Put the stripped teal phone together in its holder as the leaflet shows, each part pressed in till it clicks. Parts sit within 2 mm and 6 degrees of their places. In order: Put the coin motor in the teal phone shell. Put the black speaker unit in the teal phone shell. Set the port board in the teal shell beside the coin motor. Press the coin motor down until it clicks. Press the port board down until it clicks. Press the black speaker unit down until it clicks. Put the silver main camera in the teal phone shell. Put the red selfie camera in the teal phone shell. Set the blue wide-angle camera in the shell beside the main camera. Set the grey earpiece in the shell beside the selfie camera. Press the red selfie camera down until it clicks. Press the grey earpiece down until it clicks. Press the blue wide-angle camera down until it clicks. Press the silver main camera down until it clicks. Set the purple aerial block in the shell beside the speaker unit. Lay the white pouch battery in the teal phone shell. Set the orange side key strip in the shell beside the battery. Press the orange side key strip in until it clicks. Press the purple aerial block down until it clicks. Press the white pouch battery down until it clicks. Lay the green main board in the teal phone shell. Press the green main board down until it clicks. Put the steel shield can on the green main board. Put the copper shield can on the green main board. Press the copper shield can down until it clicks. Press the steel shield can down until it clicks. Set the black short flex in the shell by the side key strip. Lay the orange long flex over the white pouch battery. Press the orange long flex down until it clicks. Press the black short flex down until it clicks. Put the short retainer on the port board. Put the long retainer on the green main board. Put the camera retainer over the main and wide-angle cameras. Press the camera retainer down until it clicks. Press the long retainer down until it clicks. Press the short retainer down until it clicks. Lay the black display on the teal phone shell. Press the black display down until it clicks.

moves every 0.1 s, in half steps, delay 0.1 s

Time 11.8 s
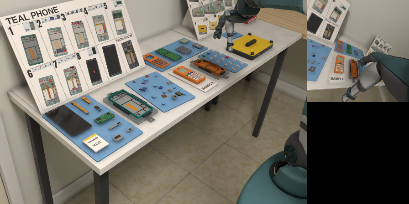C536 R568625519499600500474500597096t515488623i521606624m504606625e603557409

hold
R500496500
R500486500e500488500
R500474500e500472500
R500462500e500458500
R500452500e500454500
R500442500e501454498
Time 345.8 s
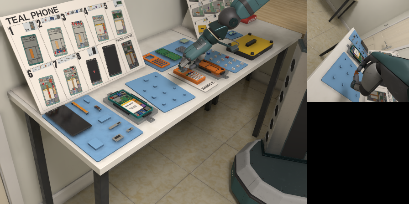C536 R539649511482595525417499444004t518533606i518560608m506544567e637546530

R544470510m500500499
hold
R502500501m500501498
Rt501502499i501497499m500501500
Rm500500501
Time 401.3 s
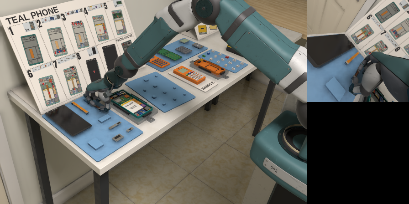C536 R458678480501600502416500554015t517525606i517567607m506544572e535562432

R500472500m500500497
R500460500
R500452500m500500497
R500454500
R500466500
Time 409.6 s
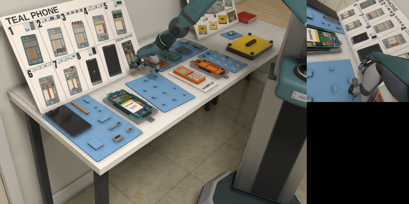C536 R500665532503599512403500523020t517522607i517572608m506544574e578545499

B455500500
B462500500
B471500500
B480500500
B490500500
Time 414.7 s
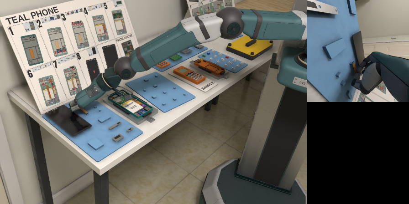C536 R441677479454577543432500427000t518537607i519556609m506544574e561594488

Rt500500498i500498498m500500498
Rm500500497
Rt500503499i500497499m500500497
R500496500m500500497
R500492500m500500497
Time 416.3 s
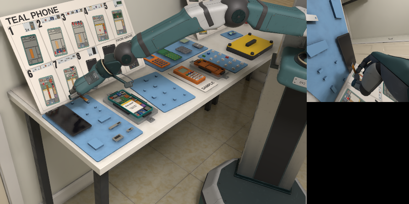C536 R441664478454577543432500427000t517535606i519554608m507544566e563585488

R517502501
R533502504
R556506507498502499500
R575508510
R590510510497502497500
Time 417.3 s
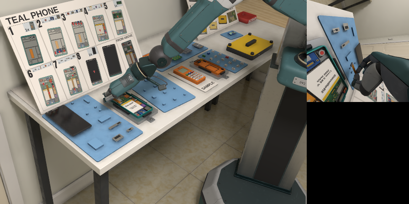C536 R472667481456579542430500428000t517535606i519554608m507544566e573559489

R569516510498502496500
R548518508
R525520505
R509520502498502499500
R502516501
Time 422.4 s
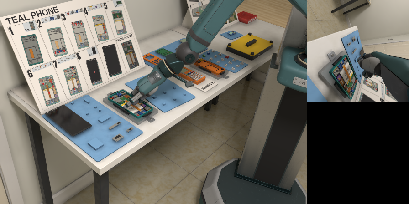C536 R493665482460582541429500430000t534587595i529611620m505539569e582546490

R504502508490510500500t498496499
R506502515480520496500t499496500
R506502518475526495500
R508504519475528495500
R509506520475528495500
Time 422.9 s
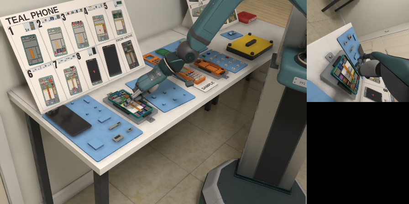C536 R494665485467588535419493441000t533578595i529610621m505540564e582546491

R509504520475528495500
R510504519475528495500
R510504519475528495500
R509506520475528495500
R509506520475528495500
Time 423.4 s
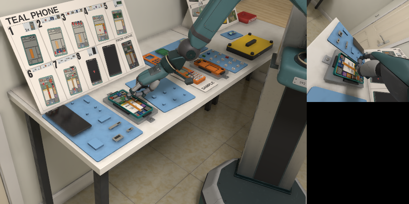C536 R497667489478595521407486465000t533578595i529610621m505540564e582546494

R509506520477528497500
R509504520476528498500
R509506520476528498500
R510510519477526497500
R507522514484518497500
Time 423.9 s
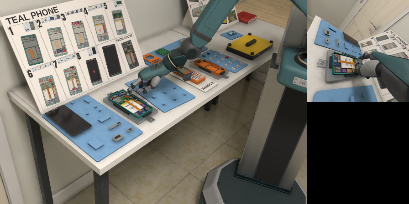C536 R500668493483599504402484493000t533578595i529610621m505540564e582545497

R504530508493510499500
R500530503
R499522502
R500514500500500500500
R500510500
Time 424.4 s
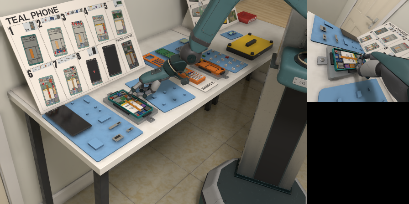C536 R500675494484599500401484500000t533578595i529610621m505540564e579549498

hold
hold
R497500500
hold
R497500500
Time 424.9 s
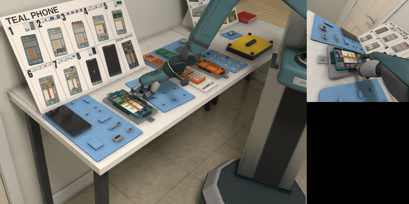C536 R500676494484599500401484500000t533578595i529610621m505540564e578550498

hold
R500496500
R501490498
R501478498
R501470498
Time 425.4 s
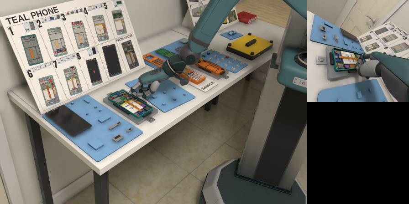C536 R500674494484599500401484500000t533578595i529610621m505540564e578550498

R500476500
hold
hold
hold
R507502488501498498500
R513504477500496497500
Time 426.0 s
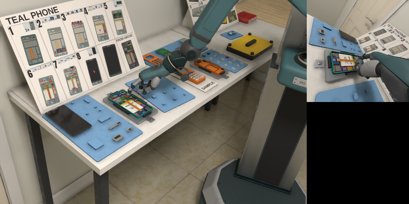C536 R500671494484599500401484500000t533578595i529610621m505540564e581547498

R518506471501494496500
R519506474501494496500
R515508479500496497500
R508510484
R505512491
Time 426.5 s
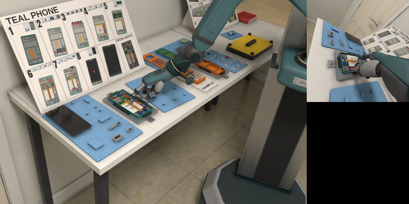C536 R504672488487599500401487496000t533578595i529610621m505540564e581546495

R503512497
R503514500501500498500
R503520500
R503522500500500500500i500499501
R504524501
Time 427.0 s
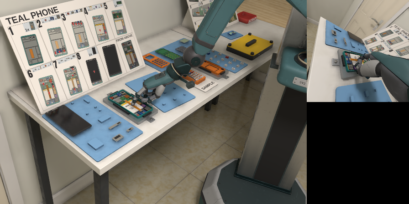C536 R505675487488599499401488495000t533578595i529611620m505540564e579548495

R504526501i500498501
R504530501i500496502
R503530503
R503530503
R502528504i500492503
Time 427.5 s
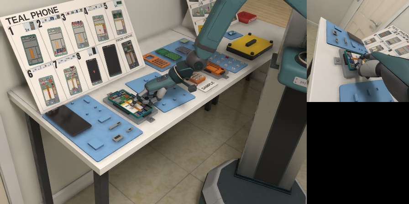C536 R506677487483599498402483496000t533578595i529617618m505540564e578550494

R499524504i500491504
R496512505i501490505
R493500505i501488505
R492490504i501488505
R492482504i500487505
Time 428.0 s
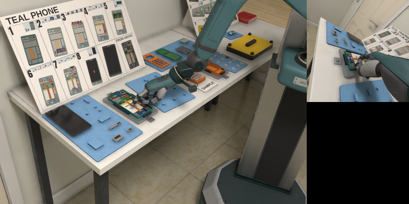C536 R505677487483599498402483496000t533578595i529614620m505540564e578550494

R496476502i500489504
R500474503
R502482501i500502499
Ri500507497
Ri500508497
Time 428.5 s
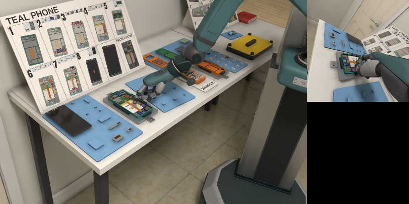C536 R504672487487599499401487495000t533578595i529602624m505540564e582546495

hold
R500500503
R499500514500502500500
R500502528500506500500
R500502538500508500500
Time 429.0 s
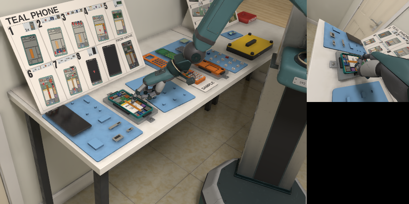C536 R504672488488599500401488496000t533578595i529609621m505540564e582546495

R500502538500508500500
R500506531500506500500
R499508523500504500500
R500510513
R501510506
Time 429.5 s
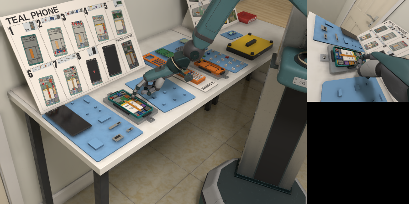C536 R504673496488599500401488502000t533578595i529609621m505540564e581546499

R503516503
R503520503500500500500
R504522501
R506524499
R504528501
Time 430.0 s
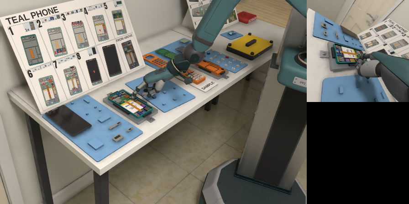C536 R505676497487599500401487502000t533578595i529612620m505540564e579549499

R504530501i500497502
R503530503i500494503
R503530503i500492504
Ri500490505
Ri500489505
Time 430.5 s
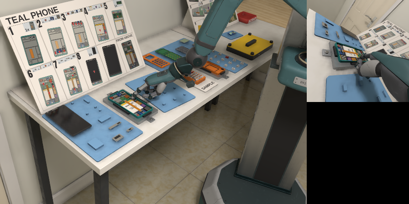C536 R505678497482598500402482502000t533578595i528617618m505540564e578550499

R496514505i501488505
R493502505i501486505
R491490505i501486505
R493484505i501487504
R497478503
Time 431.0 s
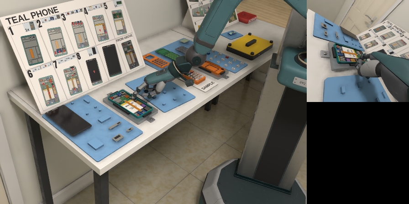C536 R504676497484599500401484503000t533578595i529611621m505540564e579549499

R502474501i500493502
R502480501i499501500
Ri499507498
Ri500508498
Ri500506498
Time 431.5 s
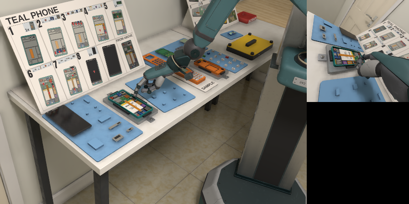C536 R504672497488599500401488502000t533578595i529604623m505540564e582546499

hold
R499494504500502500500
R498488512
R500486516500502500500
R501486514500502500500
